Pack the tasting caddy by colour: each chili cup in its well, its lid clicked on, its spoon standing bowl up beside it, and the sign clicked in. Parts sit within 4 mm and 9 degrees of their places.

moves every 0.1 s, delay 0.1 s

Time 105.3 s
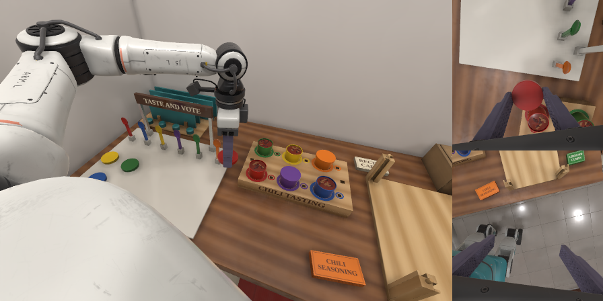C543 R585538228500600500574500433128e601495158 L505602352499600499505501600059e432528339 E543542

L546509504e544499505
L532513503
L517514502
L505509501
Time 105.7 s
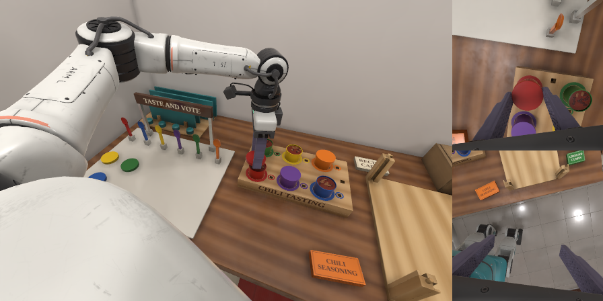C543 R585538228500600500574500433128e601495158 L524606354499600499505501600059e451527342 E543542

L500503501
hold
hold
L500504500
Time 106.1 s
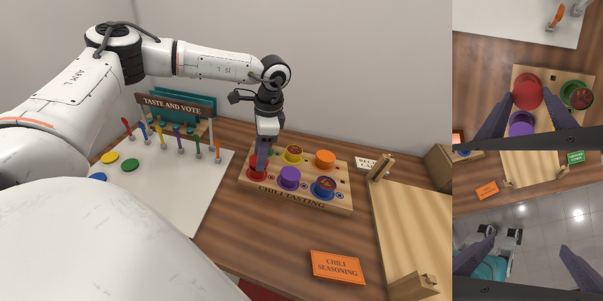C543 R585538228500600500574500433128e601495158 L525608354500600500505500600059e452528342 E543542

L500508500
L500510501
L500509501
L500507500
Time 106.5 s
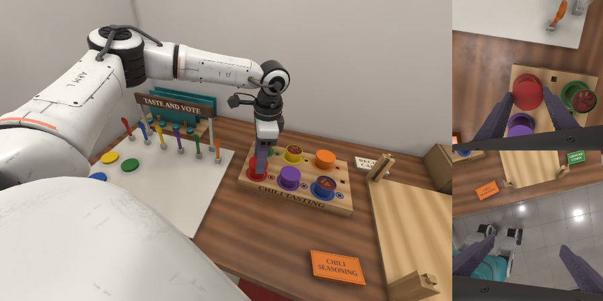C543 R585538228500600500574500433128e601495158 L525612354500600500505500600059e453530342 E543542

L500507499
L500508500
L500508500
L499511500
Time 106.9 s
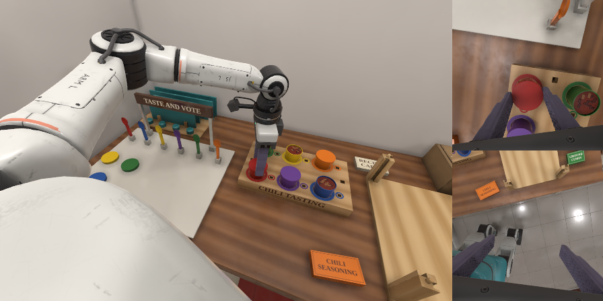C543 R585538228500600500574500433128e601495159 L526614354500600500505500600059e453531342 E543542

L499513500
L499514500
L499515500
hold
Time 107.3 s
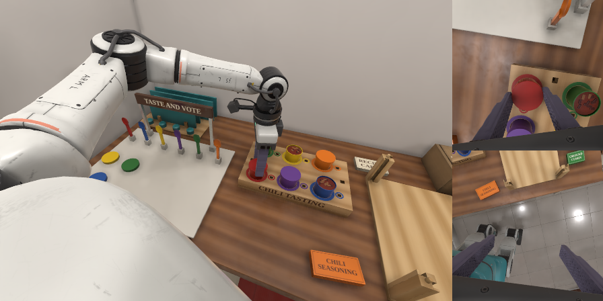C543 R585538228500600500574500433128e601495159 L526614355500600500504500600059e453531343 E543542

hold
hold
L499506500
L499501500499501501513
hold
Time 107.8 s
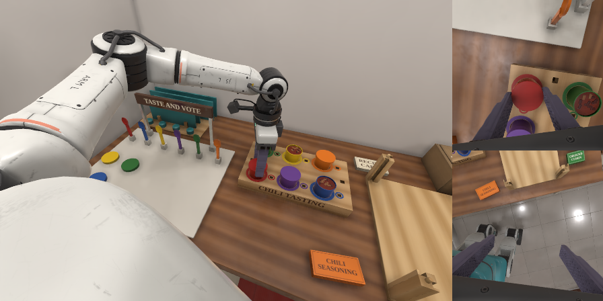C543 R585538228500600500574500433128e601495159 L526615355500600500505500600059e453531342 E543542

L499500499
hold
hold
hold
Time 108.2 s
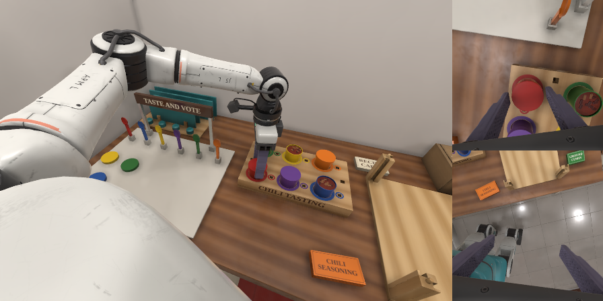C543 R585538228500600500574500433128e601495158 L525614354500600500505500600072e453531342 E543542

hold
hold
L500490500
L496479499
L481475495
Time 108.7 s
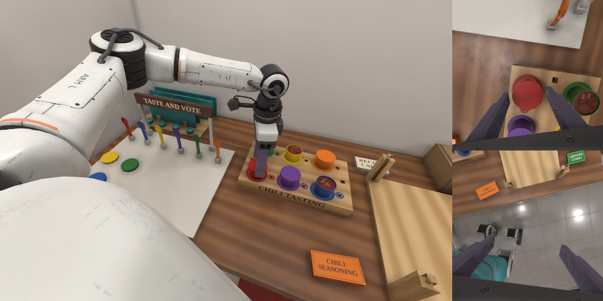C543 R585538228500600500574500433128e601495158 L525611354500600499506501600072e453530342 E543542

L463478491
L451487490
L446496491
L444500495
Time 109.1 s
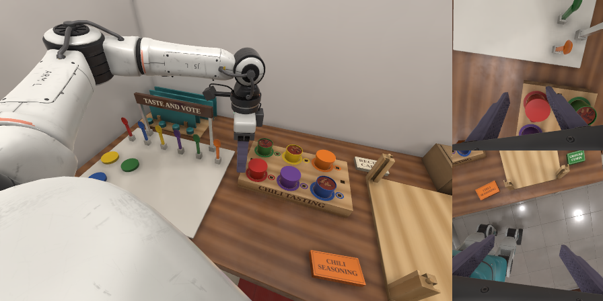C543 R585538228500600500574500433128e601495158 L505604350500600500505500600072e431529339 E543542

L444501499e449506481
L444501502
L445500504
L445500506
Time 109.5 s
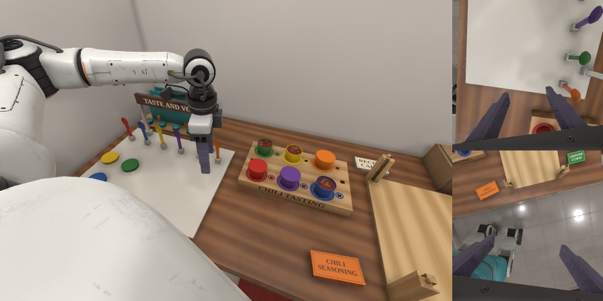C543 R585538228500600500574500433128e601495158 L484604350500600500505500600072e414532332 E543542

L445500507
L445501508500500501500
L445500509
L445500510
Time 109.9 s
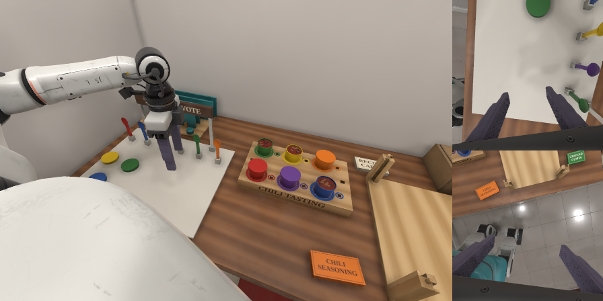C543 R585538228500600500574500433128e601495158 L459604353500600500506500600072e396540318 E543542

L446500512e480515471
L447501514e485515475
L448501517
L449503521
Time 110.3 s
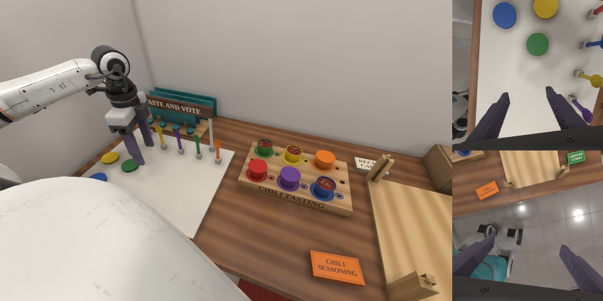C543 R585539228500600500574500433128e601495158 L436605359500600499505501600072e387547305 E543542

L453508524
L463522522
L474535516e500501500
L486535509e500504499
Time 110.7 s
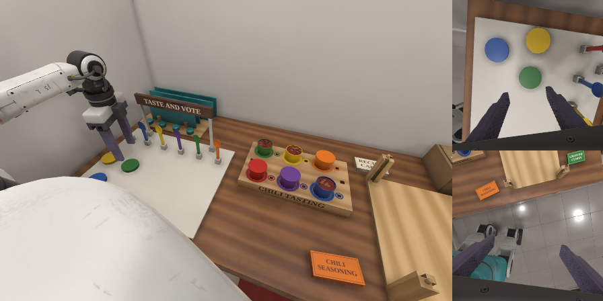C543 R585539228500600500574500433128e601495158 L417611368500600499505501600072e384547301 E543542

L495527504
L499514501
L501504500501500500500
L501500500
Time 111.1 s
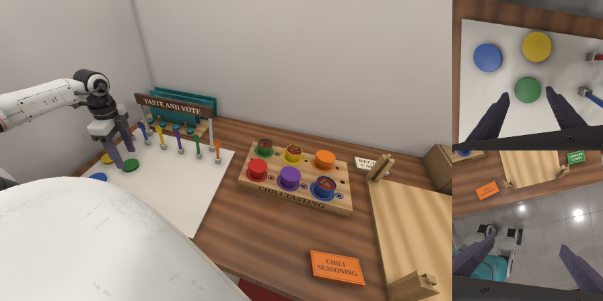C543 R585538228500600500574500433128e601495158 L415621369500600500505500600072e385548301 E543542

hold
L500501500
L501505500
L501510500
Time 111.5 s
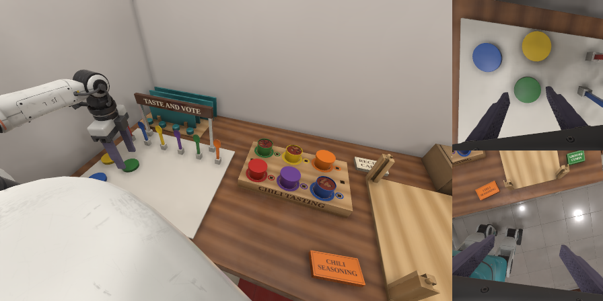C543 R585538228500600500574500433128e601495158 L415621369500600500505500600072e385548301 E543542

L500515500
L500517500
L500514500
L500509500
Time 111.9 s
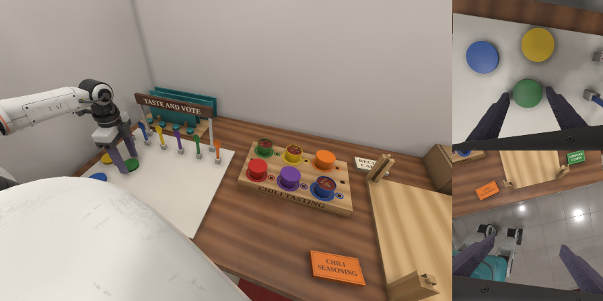C543 R585538228500600500574500433128e601495158 L415628369500600500505500600072e385547302 E543542

L500504500
hold
L500500500
L500500500500500500480
hold
L500501500
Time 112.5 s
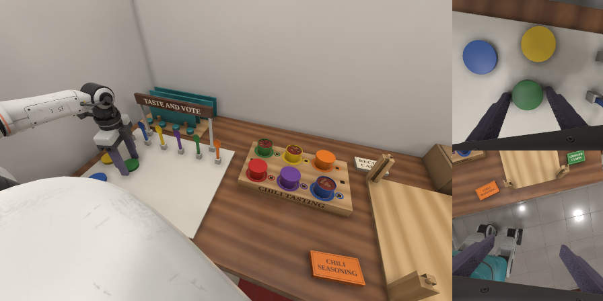C543 R585538228500600500574500433128e601495158 L415629369500600500505500600072e385547302 E543542

hold
hold
hold
hold
L500501500500500500504
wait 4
L500490500500500500490
L501478500
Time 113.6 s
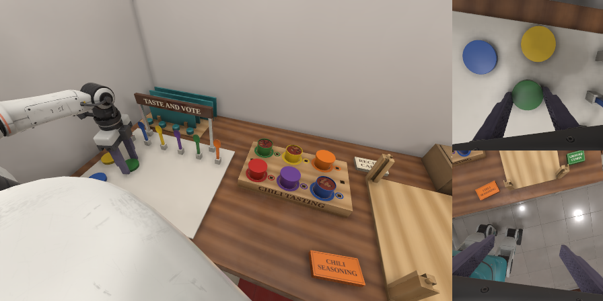C543 R585538228500600500574500433128e601495158 L415629369500600500505500600059e385547302 E543542

L504463498e498503496
L508453494e499504497
L517453488e500503499
L526459482
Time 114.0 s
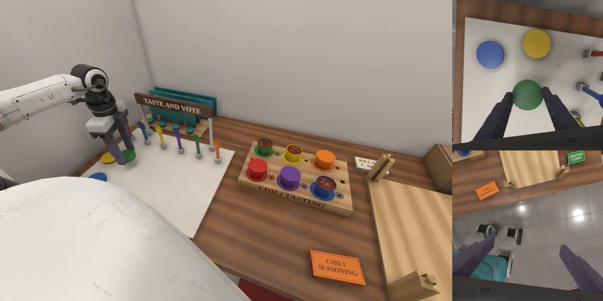C543 R585538228500600500574500433128e601495158 L416614368500600501505499600059e384548300 E543542

L536474476
L544487473
L549496476
L552500480e511494520
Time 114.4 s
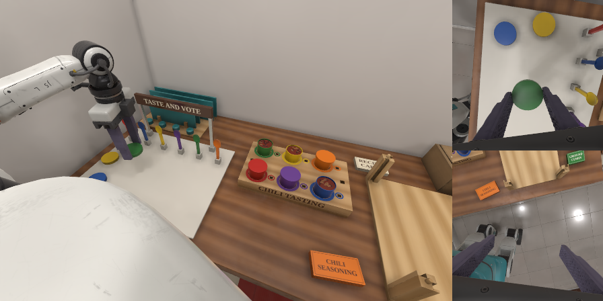C543 R585538228500600500574500433128e601495158 L434602357499600501505499600059e385546303 E543542

L555501486
L556500492
L556500497
L555500500
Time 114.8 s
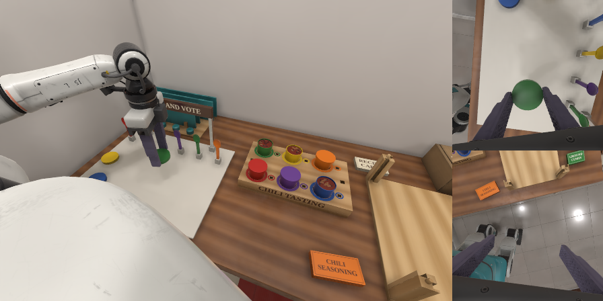C543 R585538228500600500574500433128e601495158 L455602352499600500505500600059e392542313 E543542

L555500503
L555500505
L555500506
L555500508e547483525
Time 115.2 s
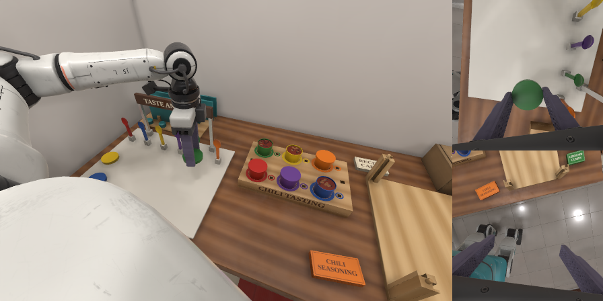C543 R585538228500600500574500433128e601495158 L479602353499600500505500600059e409534329 E543542

L555500511
L553499515
L551500518
L550500523
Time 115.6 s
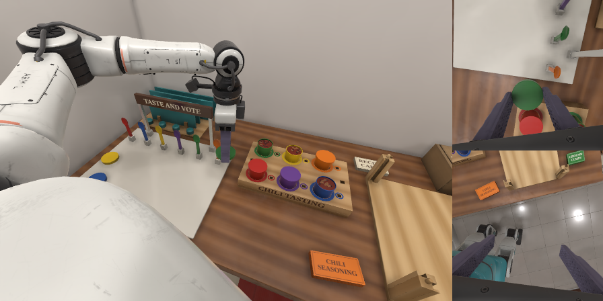C543 R585538228500600500574500433128e601495158 L503602358499600500505500600059e431528339 E543542

L547500529
L543500534
L538504537
L534507537
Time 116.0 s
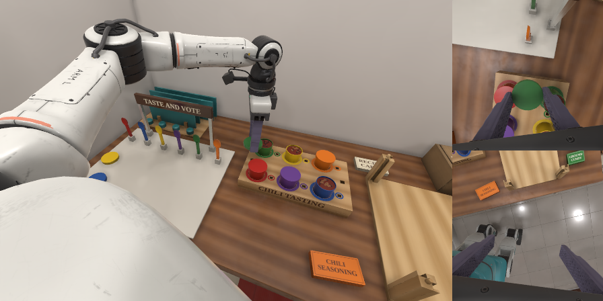C543 R585538228500600500574500433128e601495158 L524602370499600499505501600059e455528342 E543542

L523512527
L512517515
L503512508
hold
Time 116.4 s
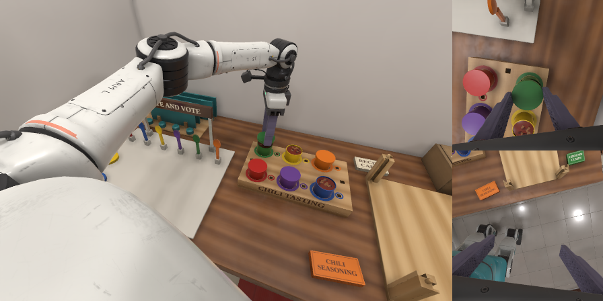C543 R585538228500600500574500433128e601495158 L535608381500600500505500600059e473534339 E543542

L499500501
hold
hold
L500504500
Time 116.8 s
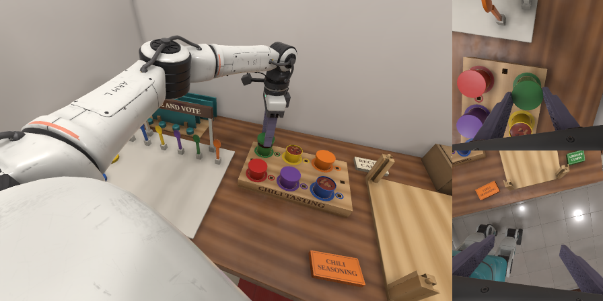C543 R585538228500600500574500433128e601495158 L535608381500600500505500600059e473534339 E543542

L500509500
L500510500
L500509500
L500507500
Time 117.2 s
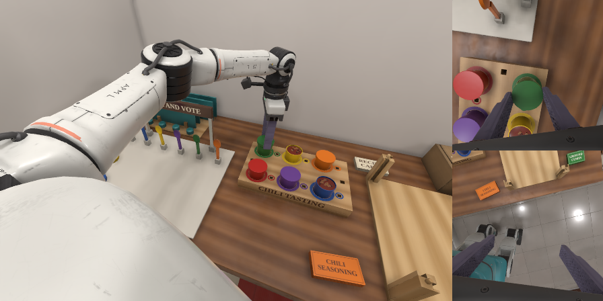C543 R585538228500600500574500433128e601495158 L535612381500600500505500600059e473535339 E543542

L500507500
L500507500
L500508500
L499511500
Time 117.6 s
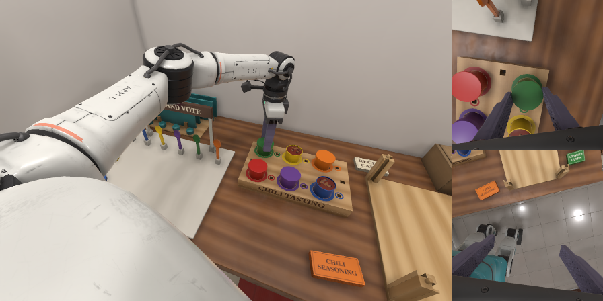C543 R585538228500600500574500433128e601495158 L535614382500600500505500600059e474536340 E543542

L499514500
L499515500
L500515500
L500516500
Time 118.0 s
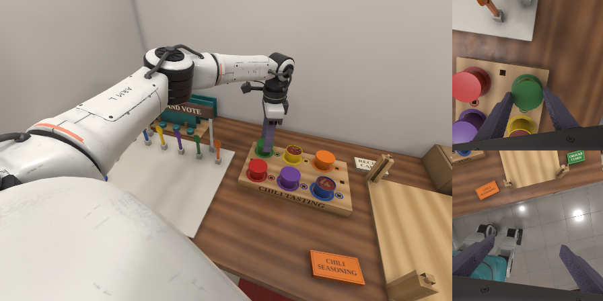C543 R585539228500600500574500433128e601495159 L535614382500600501505499600059e474537340 E543542

hold
hold
hold
L499507500
L499502500499500501513
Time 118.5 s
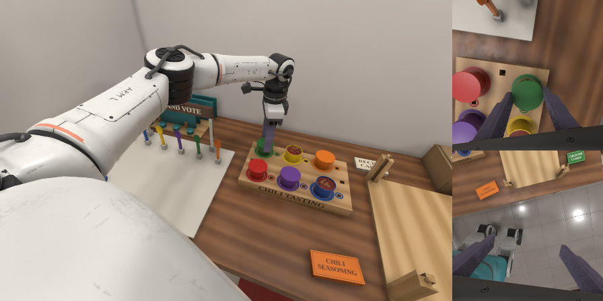C543 R585539228500600500574500433128e601495159 L536614382500600501506499600059e474537340 E543542

L499500500
hold
hold
hold
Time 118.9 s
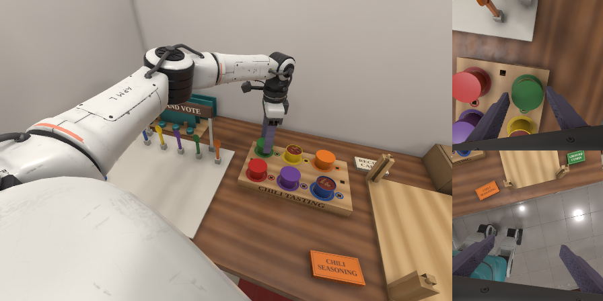C543 R585538228500600500574500433128e601495158 L535614381499600500506500600072e474537339 E543542

hold
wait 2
L500491500e498492499
L498481497
L487476486
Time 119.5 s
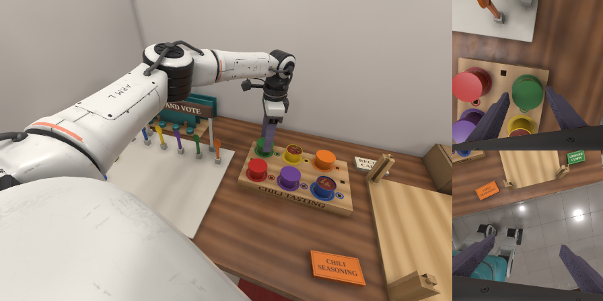C543 R585538228500600500574500433128e601495158 L535611381499600500505500600072e474535339 E543542

L475479473
L466487466
L463495463
L461499465
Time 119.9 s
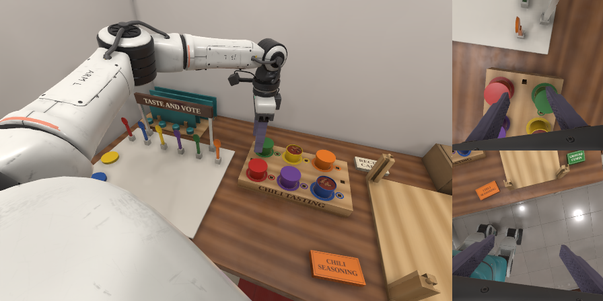C543 R585538228500600500574500433128e601495158 L522604367500600501506499600072e452528342 E543542

L458500468
L454500472e451501492
L452501475e450501488
L451501478
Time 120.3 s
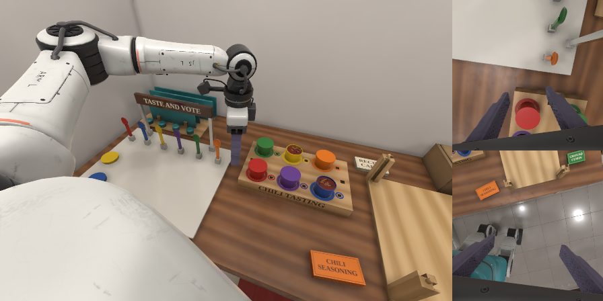C543 R585538228500600500574500433128e601495158 L505604356500600501506499600072e435528340 E543542

L450500481
L449500484
L448500486
L448500487
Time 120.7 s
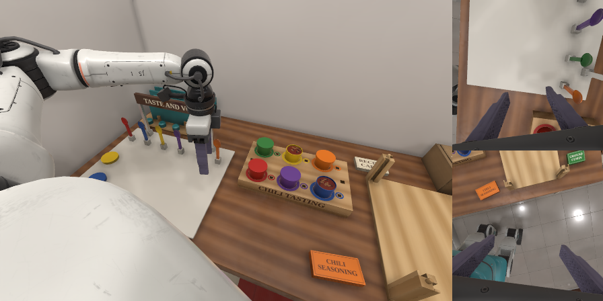C543 R585538228500600500574500433128e601495158 L483604348500600500506500600072e413532331 E543542

L448500488
L447501490
L447501491
L447500492e471522456
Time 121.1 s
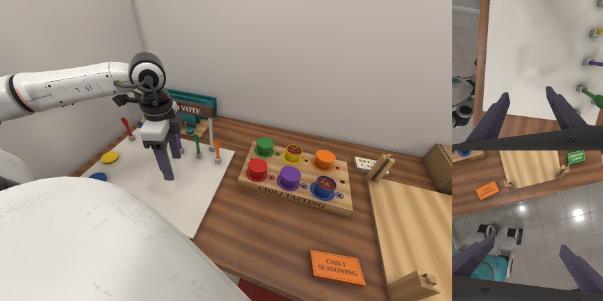C543 R585538228500600500574500433128e601495158 L460604343500600500506500600072e393541315 E543542

L447500494e475521455
L448501496e479513456
L447501498e482503457
L448500502e485494461
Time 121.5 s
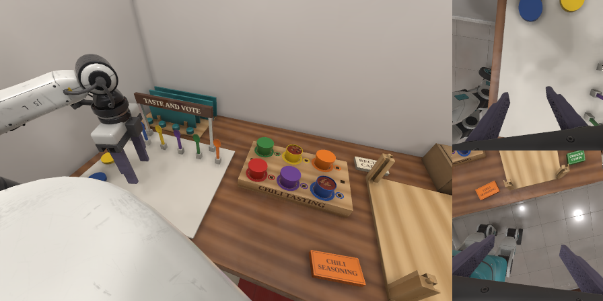C543 R585538228500600500574500433128e601495158 L437604341500600500506500600072e382549294 E543542

L448500506
L448500510
L449500514
L451505518e499501494
